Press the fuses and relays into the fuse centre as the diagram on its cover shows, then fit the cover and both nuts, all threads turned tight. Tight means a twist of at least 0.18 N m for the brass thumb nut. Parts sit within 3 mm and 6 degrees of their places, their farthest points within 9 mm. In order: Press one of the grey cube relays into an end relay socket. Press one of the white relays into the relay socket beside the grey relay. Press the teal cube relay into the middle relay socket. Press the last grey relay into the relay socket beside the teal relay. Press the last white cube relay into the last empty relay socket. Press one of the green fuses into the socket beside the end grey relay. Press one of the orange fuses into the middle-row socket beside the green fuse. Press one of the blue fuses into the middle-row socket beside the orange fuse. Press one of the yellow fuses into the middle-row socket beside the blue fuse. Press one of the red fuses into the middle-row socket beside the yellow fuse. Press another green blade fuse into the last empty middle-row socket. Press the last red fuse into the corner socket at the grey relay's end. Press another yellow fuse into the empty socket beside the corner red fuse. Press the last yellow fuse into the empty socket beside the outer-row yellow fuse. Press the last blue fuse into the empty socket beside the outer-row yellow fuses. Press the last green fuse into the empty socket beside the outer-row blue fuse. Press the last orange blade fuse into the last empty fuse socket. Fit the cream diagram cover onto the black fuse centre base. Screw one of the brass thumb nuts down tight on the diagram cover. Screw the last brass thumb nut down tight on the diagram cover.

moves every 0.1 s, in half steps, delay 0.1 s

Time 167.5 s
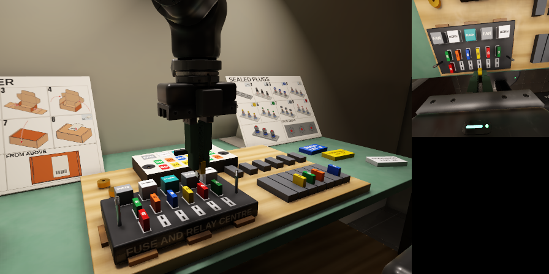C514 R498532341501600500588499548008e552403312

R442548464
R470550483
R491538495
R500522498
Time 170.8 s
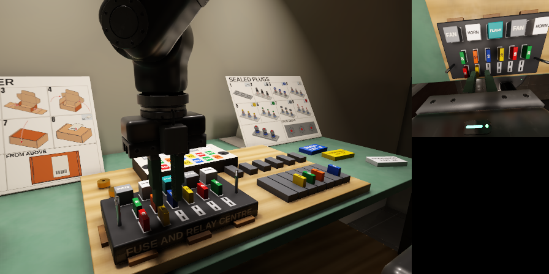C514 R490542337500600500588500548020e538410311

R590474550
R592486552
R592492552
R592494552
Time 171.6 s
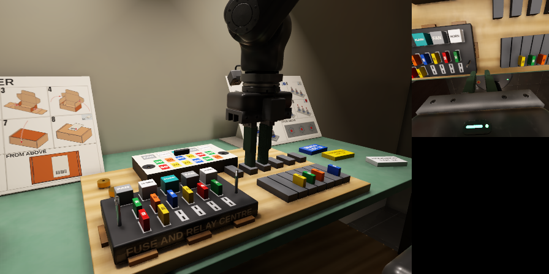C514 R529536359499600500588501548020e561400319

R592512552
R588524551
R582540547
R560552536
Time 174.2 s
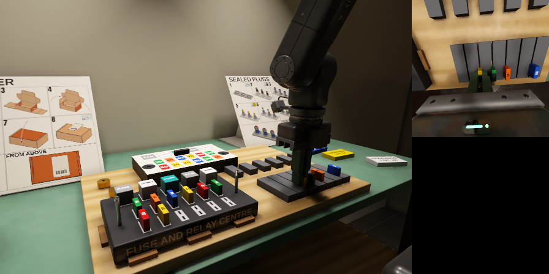C514 R554552373500600500588500548008e560407341

R485432490
R461420474
R437428461
R420448451
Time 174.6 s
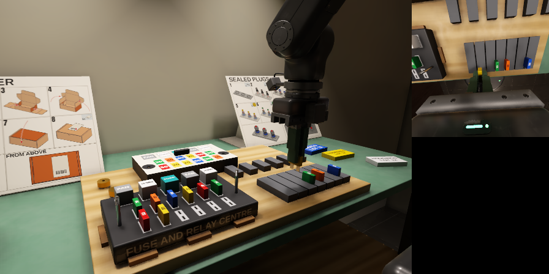C514 R549538370500600500588500547008e567401328

R407468446
R403482444
R403490442
R403496442
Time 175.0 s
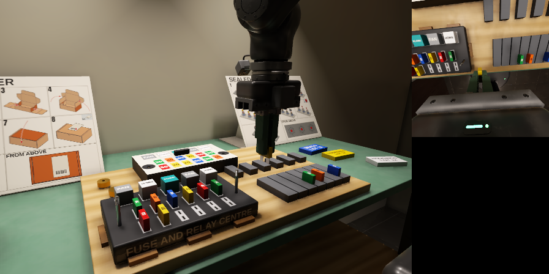C514 R529531358501600500588499548008e567398318

R401502443
R401508443
R403518444
R407532446
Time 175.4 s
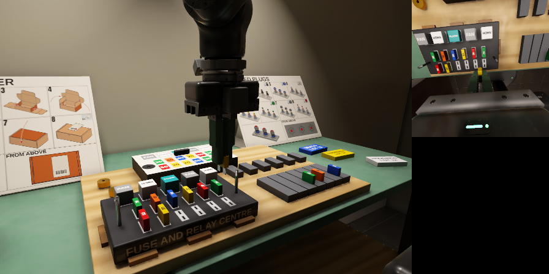C514 R507532346501600500588499548008e557401313

R425544456
R455550473
R481544490
R496530498
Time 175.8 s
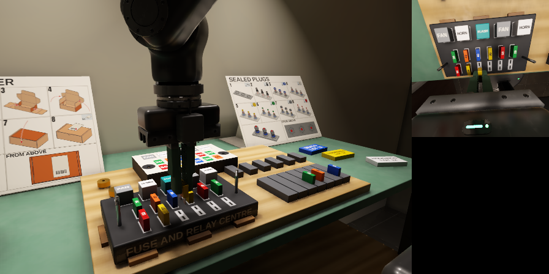C514 R494541338501600500588499548008e542407311

R502514500
hold
hold
hold
hold
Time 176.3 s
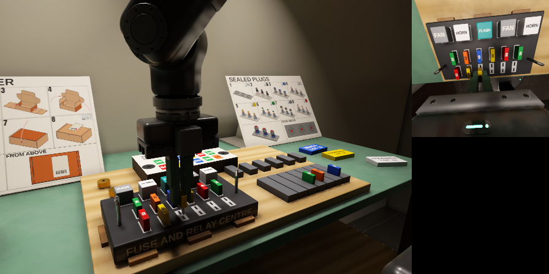C514 R493544338500600500588500548008e539409312

hold
hold
R504498502
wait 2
R502500500
hold
R502508500
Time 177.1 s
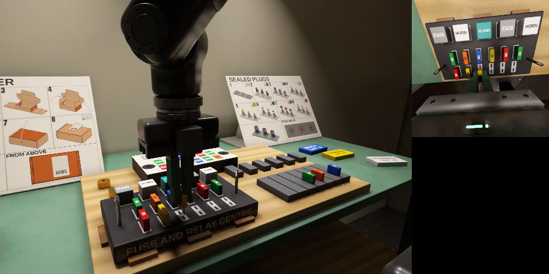C514 R493544338500600500588500548008e539409312

R502518500
R502524500
R502528500
R502532500
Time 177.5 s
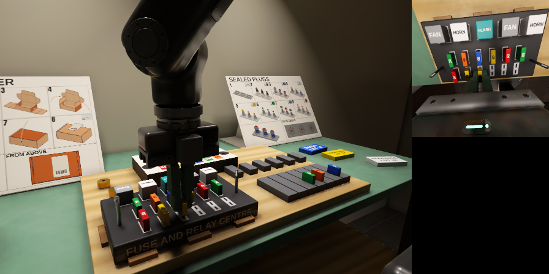C514 R493548338500600500588500548008e537411313

R502532500
R502514500
R502502500
R502500500
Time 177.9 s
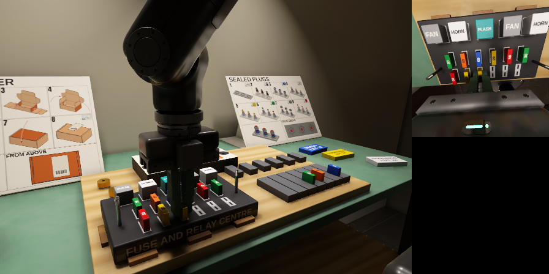C514 R493549338500600500588500548008e535412313

hold
hold
R502500500500500500512
hold
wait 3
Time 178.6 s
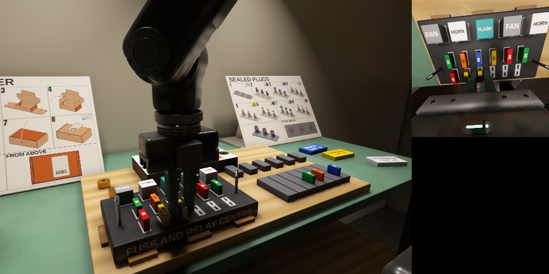C514 R493549338500600500588500548020e535412313

hold
R504484500
R504462500
R521448512
R551446528
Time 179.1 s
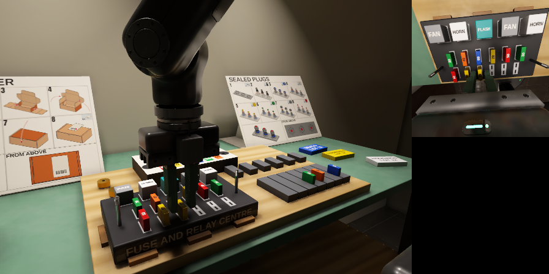C514 R494546338500600500588500548020e538410312

R575456542
R588472549
R592488552
R593496554
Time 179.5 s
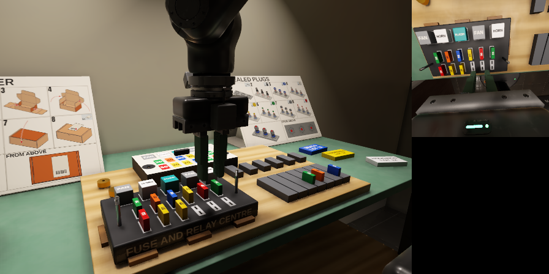C514 R508537346500600500588500548020e552403314

R592498552
R594498552
R594500552
R593500554
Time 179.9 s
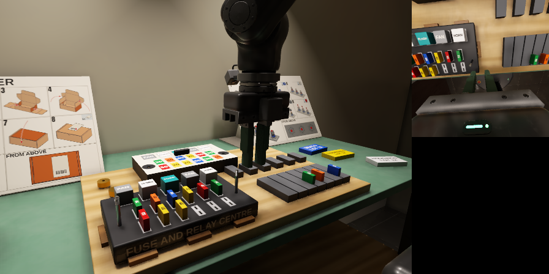C514 R528536357499600500588501548020e562400319

R593500554
R595500554
R594502552
R593504554
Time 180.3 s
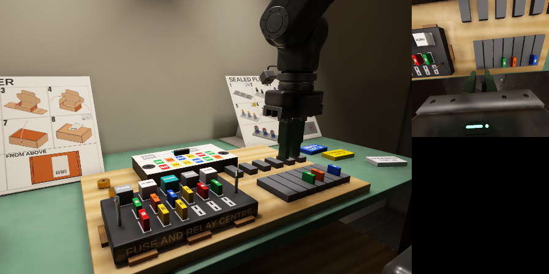C514 R548536369499600500588501547020e570399324

R591508554
R591512554
R588522551
R584538547
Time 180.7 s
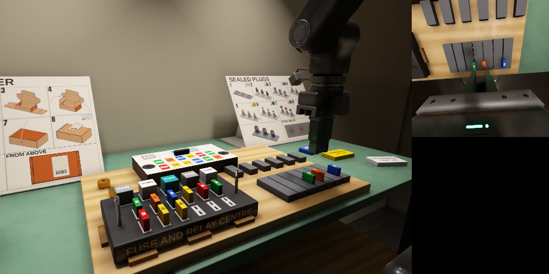C514 R568538380499600500588501547020e576400332

R563552537
R532558521
R509550507
R500532500
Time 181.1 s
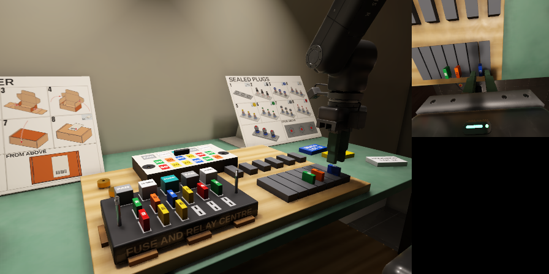C514 R581548387499600500588501547020e578406347

R500516498
R500506498
hold
hold
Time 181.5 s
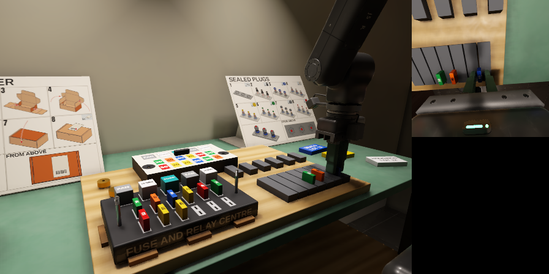C514 R581552387500600500588500548020e576408352

hold
hold
hold
R498500498
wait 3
R502498498500500500480
hold
hold
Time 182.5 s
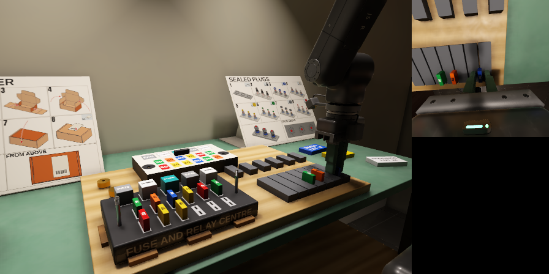C514 R581552387500600500588500548020e576408352

R500500498
hold
hold
R500484498
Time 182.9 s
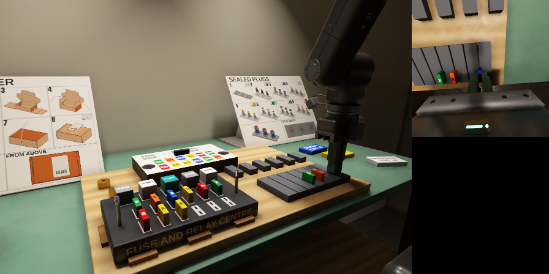C514 R581552387500600500588500548008e576408352

R498456496
R483434488
R459424474
R435432463
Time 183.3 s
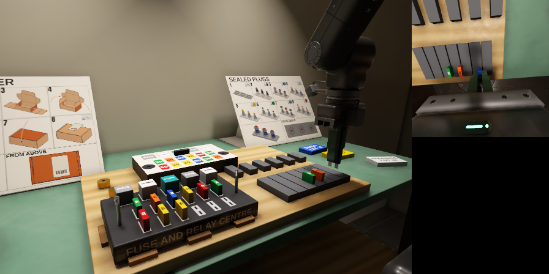C514 R578542386500600500588500547008e578404343

R420450453
R412468448
R407480444
R405488444
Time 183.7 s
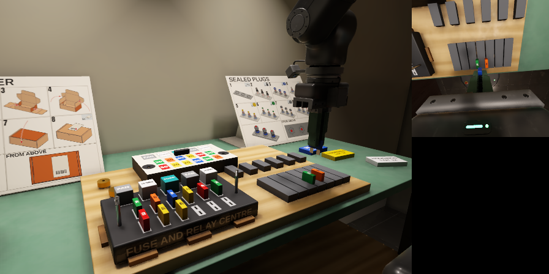C514 R561532376501600501588499547008e576398326

R403492444
R403496444
R403500444
R405502444
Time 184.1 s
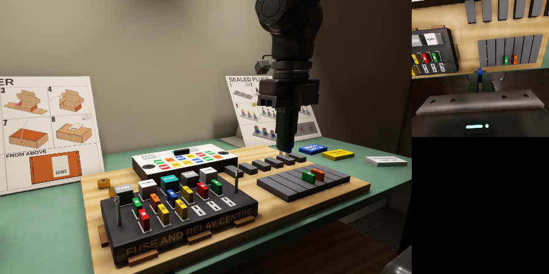C514 R540531364501600501588499547008e571398319

R405502444
R405506444
R403510446
R405520446
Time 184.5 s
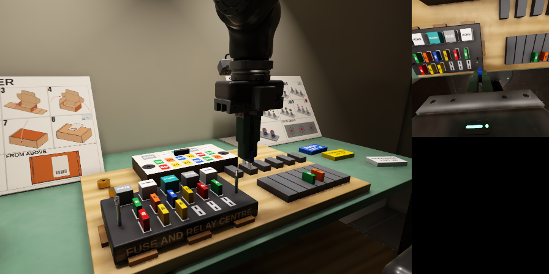C514 R519532352501600501588499548008e563399315

R408530448
R427540458
R455548475
R479544488
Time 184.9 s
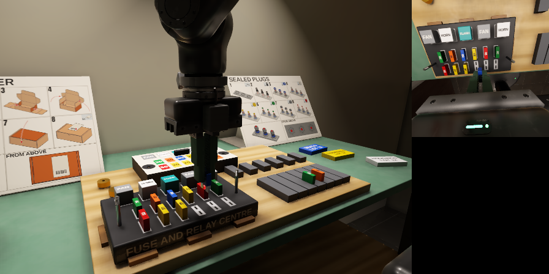C514 R502538343501600500588499548008e549404313

R494530497
R502514500
hold
hold
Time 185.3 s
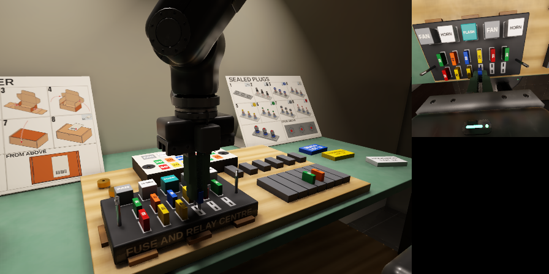C514 R500544342500600500588500548008e542408314

hold
hold
hold
R504498502
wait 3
